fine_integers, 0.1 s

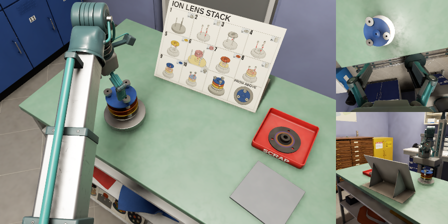R 646 343 238, 0 0 -100, -17 -99 0, 96. Camera 273 -124 845, 50 36 -78, 55 -83 -3
64577,34264,23785,-31255,2707,19,9578

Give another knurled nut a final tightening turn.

64263,34227,23885,-31303,2200,16,9581
